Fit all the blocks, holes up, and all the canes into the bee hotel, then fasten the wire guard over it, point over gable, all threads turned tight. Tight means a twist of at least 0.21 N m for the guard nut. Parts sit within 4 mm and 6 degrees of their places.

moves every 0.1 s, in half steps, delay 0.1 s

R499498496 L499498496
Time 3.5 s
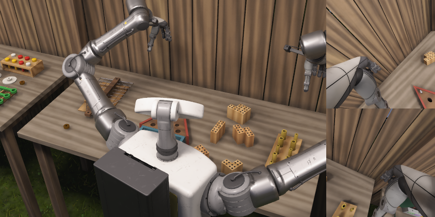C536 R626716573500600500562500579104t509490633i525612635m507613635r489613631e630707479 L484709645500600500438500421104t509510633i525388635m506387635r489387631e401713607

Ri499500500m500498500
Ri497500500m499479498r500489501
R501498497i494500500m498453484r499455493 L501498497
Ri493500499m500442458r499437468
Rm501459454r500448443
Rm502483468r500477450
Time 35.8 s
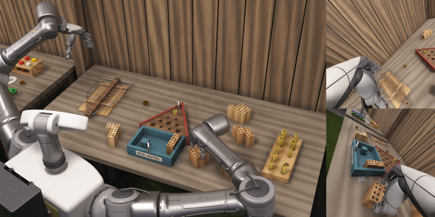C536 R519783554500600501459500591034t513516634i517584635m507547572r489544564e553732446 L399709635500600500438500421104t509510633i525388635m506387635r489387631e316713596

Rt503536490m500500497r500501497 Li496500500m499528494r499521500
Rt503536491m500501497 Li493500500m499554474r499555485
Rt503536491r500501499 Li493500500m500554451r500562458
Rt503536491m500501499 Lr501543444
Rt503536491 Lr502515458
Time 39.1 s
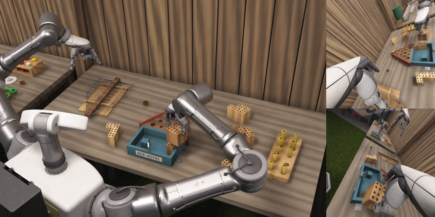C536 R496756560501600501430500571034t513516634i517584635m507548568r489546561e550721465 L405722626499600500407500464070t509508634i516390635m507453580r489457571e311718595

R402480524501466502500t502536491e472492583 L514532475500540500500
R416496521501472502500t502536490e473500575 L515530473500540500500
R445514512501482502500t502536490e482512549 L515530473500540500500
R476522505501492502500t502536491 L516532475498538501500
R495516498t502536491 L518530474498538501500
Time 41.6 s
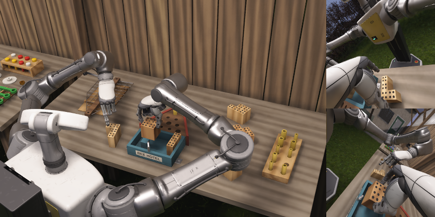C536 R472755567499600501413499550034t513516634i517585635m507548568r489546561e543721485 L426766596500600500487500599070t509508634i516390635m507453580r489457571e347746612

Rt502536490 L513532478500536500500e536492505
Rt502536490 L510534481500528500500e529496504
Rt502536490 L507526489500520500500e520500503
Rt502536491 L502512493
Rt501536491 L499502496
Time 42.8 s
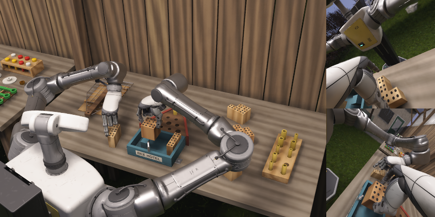C536 R473755567499600501413499550034t513516634i517585635m507548568r489546561e543721485 L429775592500600500517500599070t509508634i516390635m507453580r489457571e353743613

Rt501536490
Rt501536490
Rt501536490
R501516497502500499500t501536490
R501540497503500497500t501536490
R503556497t501536490
R501560497t501536490
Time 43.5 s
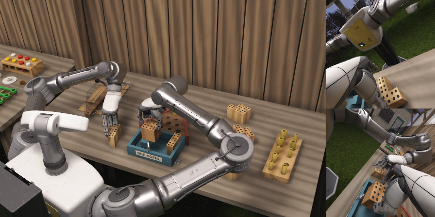C536 R473759567500600502413499550034t513516634i517585635m507548568r489546561e544724485 L429775592500600500517500599070t509508634i516390635m507453580r489457571e354743613

R499550498t501536490
R499540496t501536490
R499522496t501536490
Rt501536490
R501498497t501536490
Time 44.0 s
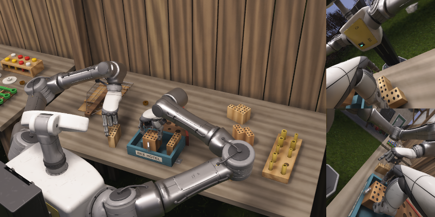C536 R473772567501600502413500550034t513516634i517585635m507548568r489546561e545731484 L429775592500600500517500599070t509508634i516390635m507453580r489457571e354743613

Rt501536490
Rt501536490
R499514498t501536490 L499494498
R499536498t501533492i504467492 L502490499502502499500
R499544498t500515498i501485498e501524502 L502494499
R500538496t500499500i499500500e502522499 L502504499
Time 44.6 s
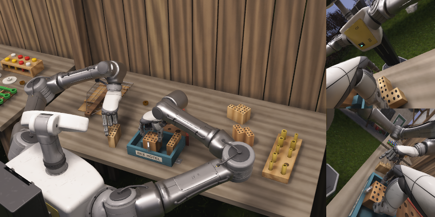C536 R473775567501600502413500550034t513516634i517585635m507548568r489546561e545733484 L429774592500600500517500599070t509508634i516390635m507453580r489457571e354743613

R499522496i499500500e500512500 L499508498
Ri500501500
Rt500501500
Rt500498500i500503500
R501480497t499493500i500507500m500499504r500499503
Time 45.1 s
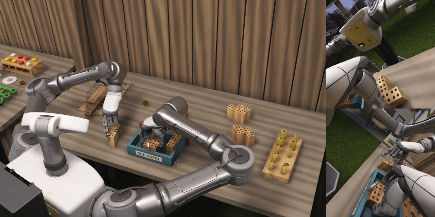C536 R473781567501600502413500550038t513514634i517587636m507548568r489546561e545735484 L429775592500600500517500598070t509508634i516390635m507453580r489457571e354744613

R501458497t499491500i500510500m500498507r500498506
R521446488500504500500t499494500i500506500m500498508r500497507
R548446475500510500500t500498500i500501500m500500507r500499506
R576460465501514502500t500501500m500501505r500500504
R594482456498518501500r500500503e525492420
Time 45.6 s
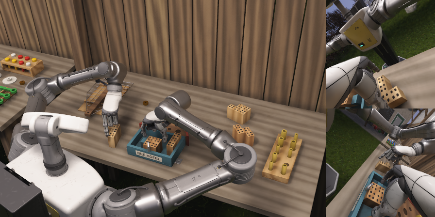C536 R478771565501600502415500553050t511506634i517596636m507546577r489543568e547730479 L429776592500600500517500598070t509508634i516390635m507453580r489457571e354744613

R604500452498520501500m500500502e524494410
R606504453500520500500e518494407
R606508453500518500500
R604504454497520499500
R604504452497520499500
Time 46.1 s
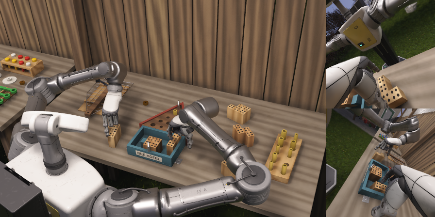C536 R504770554500600502425499566048t511506634i517595636m507547580r489543571e552729455 L429775592500600500517500598070t509508634i516390635m507453580r489457571e354743613

R604504452497520499500
R606504453499520498500e497494437
R604506454500520500500e495492442
R601506455498518501500
R597508457497518499500
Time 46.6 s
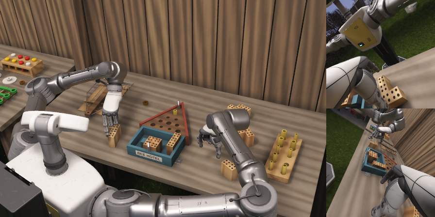C536 R535772541500600501440499580048t511506634i517595636m507547580r489543571e552727433 L429775592500600500517500598070t509508634i516390635m507453580r489457571e354743613

R575512467499514498500
R545518479499510498500
R519514488
R505506496
L497498499499500498500
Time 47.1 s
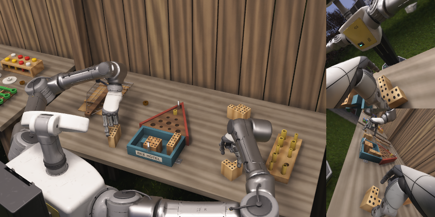C536 R549776534500600500447500585048t511506634i517595636m507547580r489543571e551728428 L429775592500600500517500598070t509508634i516390635m507453580r489457571e354743613

hold
hold
hold
hold
R496498500 L497500499
hold
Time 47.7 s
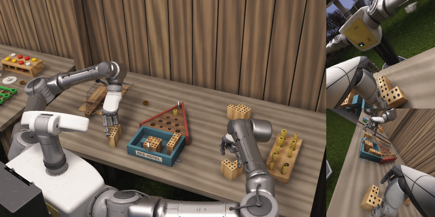C536 R549776535500600500447500585048t511506634i517595636m507547580r489543571e551728428 L429775592500600500517500598070t509508634i516390635m507453580r489457571e354743613

hold
hold
R497514499t500502500i499498500
R497532497t501505500i500495500
R497536497t501508500i500492500
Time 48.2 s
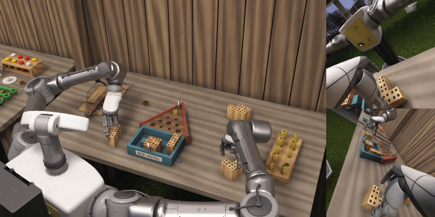C536 R549778535500600500447500585047t512507634i516594636m507547580r489543571e551728428 L429776592500600500517500598070t509508634i516390635m507453580r489457571e354743613

R499528496t502510500i500490500
R499516498t502510500i500489500 L497498499
Rt500501500i500498500
R497500499t500513499i501485498m500500498r500500498
Rt502527495i503473494m500500496r500500497
Rt503535492i504466491r500500497
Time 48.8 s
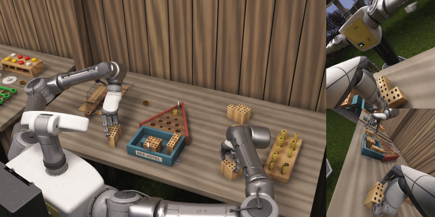C536 R549783534500600500447500585036t513514634i516585636m507547580r489543571e551731428 L429775592501600500517500598070t509508634i516390635m507453580r489457571e353743613

Rt502534492m500500497r500500497
Rt503537491i504464490m500500497r500500497
Rt503536491m500500497r500500497
R497496499t503536491m500500497r500501497
R495476504t503536490m500500497r500501497
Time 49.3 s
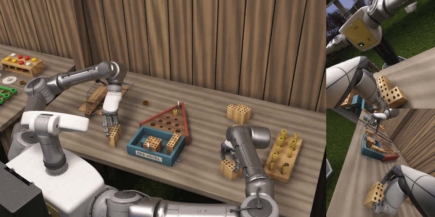C536 R549783534501600500447500585034t513516634i516584635m507547574r489543565e551731428 L429775592500600500517500598070t509508634i516390635m507453580r489457571e353743613

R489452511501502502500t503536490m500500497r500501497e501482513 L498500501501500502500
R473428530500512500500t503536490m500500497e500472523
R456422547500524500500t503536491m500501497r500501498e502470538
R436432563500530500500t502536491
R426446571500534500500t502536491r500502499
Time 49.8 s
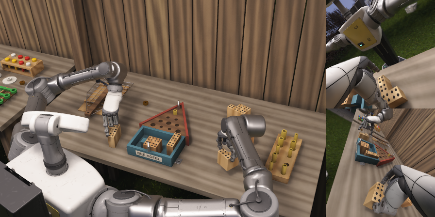C536 R542769542500600500457500590034t513516634i516584635m507548569r489545561e551724434 L429776592500600500517500598070t509508634i516390635m507453580r489457571e354743613

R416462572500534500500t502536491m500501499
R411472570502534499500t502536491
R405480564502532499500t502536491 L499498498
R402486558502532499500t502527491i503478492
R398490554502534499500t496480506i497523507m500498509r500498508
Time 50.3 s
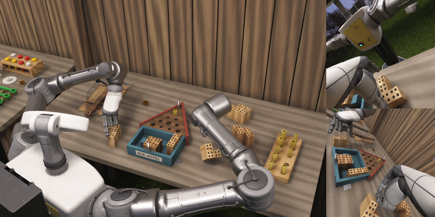C536 R523761558500600499483501598000t518543629i519555628m507549567r489547560e552722449 L429776592500600500517500598070t509508634i516390635m507453580r489457571e354743613

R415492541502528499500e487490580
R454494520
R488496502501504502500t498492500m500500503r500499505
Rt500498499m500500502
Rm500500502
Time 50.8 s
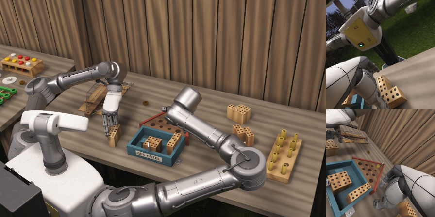C536 R506760567501600499501501600022t514524635i516578635m507547576r489544569e550720464 L429776593500600500517500598070t509508634i516390635m507453580r489457571e354743613

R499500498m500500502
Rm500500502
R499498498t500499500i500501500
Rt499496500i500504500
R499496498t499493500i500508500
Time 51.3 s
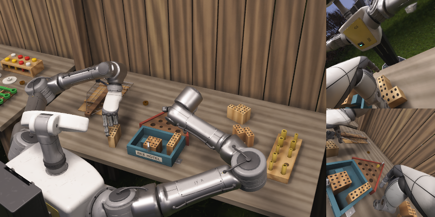C536 R507760567500600500501500600024t514523634i516579635m507546579r489544571e550720464 L429776592500600500517500598070t509508634i516390635m507453580r489457571e354743613

Rt499490500i500510500
Rt498489500i500511500
Rt499490500i500509500
Ri500506500
hold
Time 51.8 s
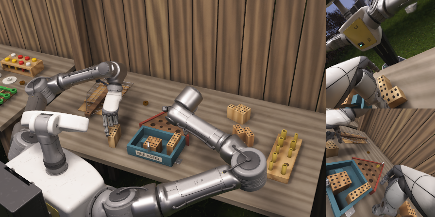C536 R507760567500600500501500600044t512510634i516592636m507547580r489544571e550720464 L429776592500600500517500598070t509508634i516390635m507453580r489457571e354743613

hold
R507488495499496498500t500497500i500503500
R516474496500488496500
R530474495502478493500
R542488493502468493500
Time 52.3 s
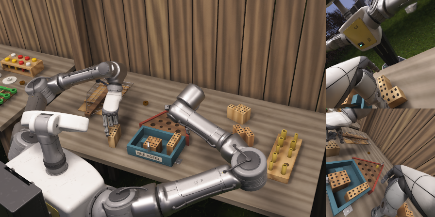C536 R509756567502600500495500600051t511505634i516597636m507547580r489544571e550719463 L429776592500600500517500598070t509508634i516390635m507453580r489457571e354743613

R550502492501464491500
R553510493503462490500
R550516492503462490500
R548518492505462490500
R548518492505462490500
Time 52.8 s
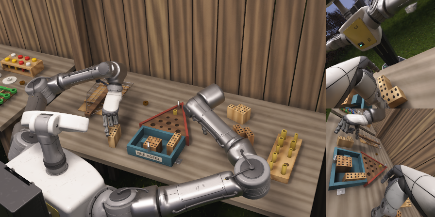C536 R524759565510599505460500592052t511504634i516598636m507547580r489544571e551722456 L429776592500600500517500598070t509508634i516390635m507453580r489457571e354743613

R548518492505462490500
R550518492505462492500
R550518492507462491500
R550518492507462491500
R548518492507462491500
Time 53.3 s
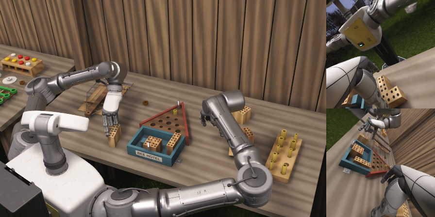C536 R536764564515598514434500575052t511504634i516598636m507547580r489544571e552727454 L429776592500600500517500598070t509508634i516390635m507453580r489457571e354743613

R548518492508462493500e501518508
R550520492508462493500
R550516492508462493500
R550518492509462495500
R548520492509462495500
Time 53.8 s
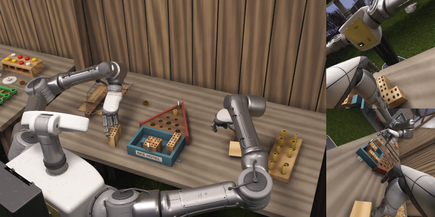C536 R549769563514596526412500548052t511504634i516598636m507547580r489544571e552732455 L429776592500600500517500598070t509508634i516390635m507453580r489457571e354743613

R548522492511462494500
R540524493509468496500
R529526493506476498500
R514518497
R504508499501496497500
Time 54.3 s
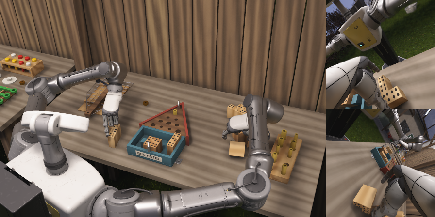C536 R559775562507593536402499522052t511504634i516598636m507547580r489544571e552738461 L429776592500600500517500598070t509508634i516390635m507453580r489457571e354743613

hold
hold
R499520503
R500540506
R501546508e497522510
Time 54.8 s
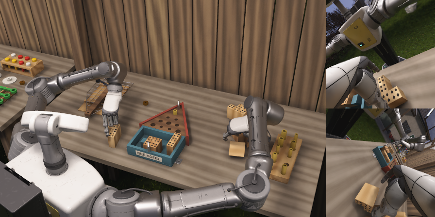C536 R560779562508593536402500521052t511504634i516598636m507547580r489544571e552740461 L429776592500600500517500598070t509508634i516390635m507453580r489457571e354743613

R500536506502500499500t500501500i500499500e498516511
R499524503t501504500i500496500e498510507
R498516501
R500506500t501504500i500496500
Rt501504500i500495500
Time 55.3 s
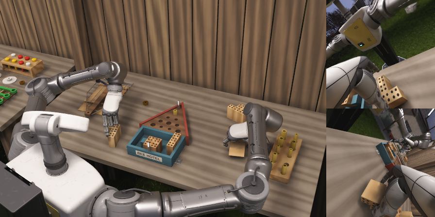C536 R560786564508592537402500521047t512508634i516594636m507547580r489544571e552743462 L429776592500600500517500598070t509508634i516390635m507453580r489457571e354743613

Rt501504500
Rt501504500i500495500
Rt501503500i500495500
Rt501503500i500495500
Rt500505500i500494500
Rt501519498i502481497m500500498r500500497
Rt502533494i503469493m500500496
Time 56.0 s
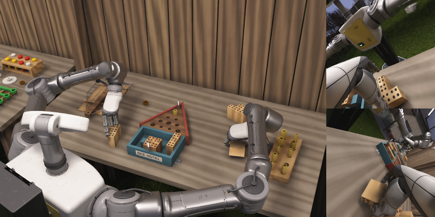C536 R560786564508592537402500521038t512512634i516587636m507547580r489544571e552744462 L429776592500600500517500598070t509508634i516390635m507453580r489457571e354743613

Rt503536492i504466491r500500497
Rt503537492i503465491m500500497r500500497
Rt503537491m500500497r500500497
R497496499t503539490i503463489m500500497r500500497
R497484499t503540490i505462489m500500497r500500497
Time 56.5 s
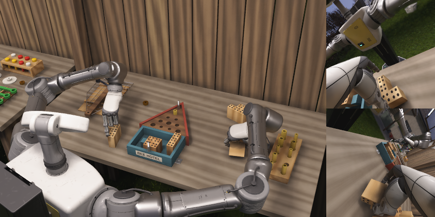C536 R560786564508592537402500521036t513514634i515585635m507547574r489544566e552744462 L429776592500600500517500598070t509508634i516390635m507453580r489457571e354743613

R497468499t503540489i506461488m500500497r500501497
R499452496t503541489m500500497r500501497
R499444496t503541489m500500497
R497442497498502501500t503540489m500501498r500501498
R495448498494506500500t503541489
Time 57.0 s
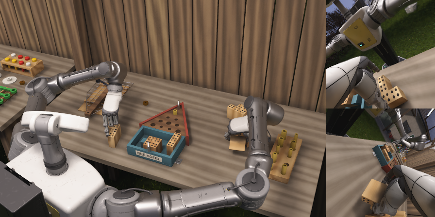C536 R560777564508592537402500521036t513514634i514585635m507547569r489545562e552740463 L429776592500600500517500598070t509508634i516390635m507453580r489457571e354743613

R493458498484514504500t503541489m500502499r500501499
R491466499477520507500t502540489
R486472497473524508500t502540489
R484480491474526510500t502541489e494474519
R481488488475526512500t502541489
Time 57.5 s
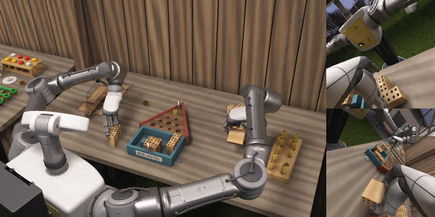C536 R558768563508598519407500536037t513514634i514585635m507549568r489546561e551733467 L429776592500600500517500598070t509508634i516390635m507453580r489457571e354743613

R480496486475526512500t502540489
R478506487473526514500t501540489
R481510488476526516500t501540489
R483512489477526517500t501541489
R485516489477526517500t501541489
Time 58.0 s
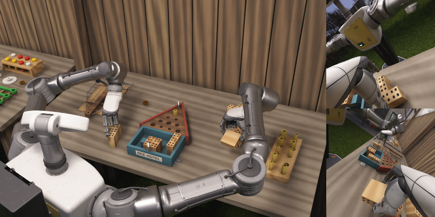C536 R553769559495600493420500559037t513514634i514585635m507549568r489546561e550730468 L429776592500600500517500598070t509508634i516390635m507453580r489457571e354743613

R485518489477524519500t501540489
R488520490479524519500t500540489i507460488
R491522493480526520500t500540489
R493526494482524520500t500540489e497510510
R495528493487518516500t500540489
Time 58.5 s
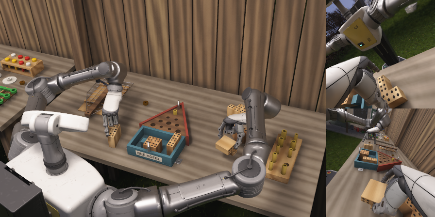C536 R549775556474594478435500576037t513514634i518586636m507549568r489546561e550733469 L429776592500600500517500598070t509508634i516390635m507453580r489457571e354743613

R496528495495510508500t500540489
R497530497499504503500t500540489
R497528497t500540489
R497524499t500540489
R497518499500500500500t500531494i502469493
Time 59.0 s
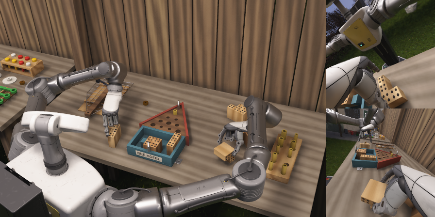C536 R549783556470592476438500579037t513514634i519586636m507549568r489546561e551736468 L429776592500600500517500598070t509508634i516390635m507453580r489457571e354743613

R497512499t499511499i500489499
R499506498t500499500i499500500
R499502498i500501500
hold
Rt500499500i501500500
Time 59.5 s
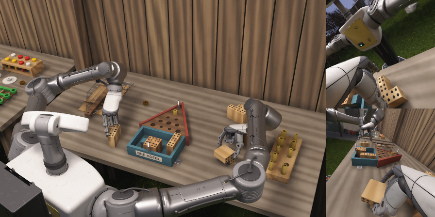C536 R549785556470592476438500579040t512512634i518588636m507549568r489546561e551738469 L429776592500600500517500598070t509508634i516390635m507453580r489457571e354743613

Rt500498500i500502500
Rt499493500i499506500m500499503r500499503
R497496499t499493500i498509500m500498507r500499506
R499488498t499496500i498506500m500498508r500499506
R503476501i499501500m500499508r500499506
R506456504r500499505
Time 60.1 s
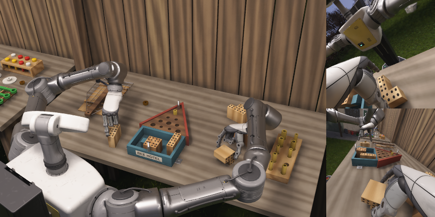C536 R549784556470592476438500579050t511505634i517597636m507547576r489545567e551738469 L429776592500600500517500598070t509508634i516390635m507453580r489457571e354744613

R507438508t500501500
R509426507m500501502
R509428507i499500500e488462530
R506452504
hold
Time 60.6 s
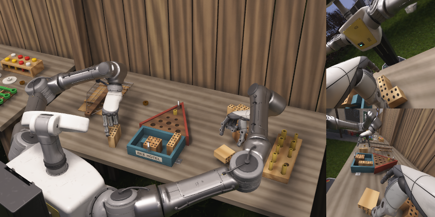C536 R552768558470592477439500579049t511506634i516596636m507547580r489544571e549729473 L429776592500600500517500598070t509508634i516390635m507453580r489457571e354743613

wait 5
R499498496
hold
hold
hold
R499498492497516503500
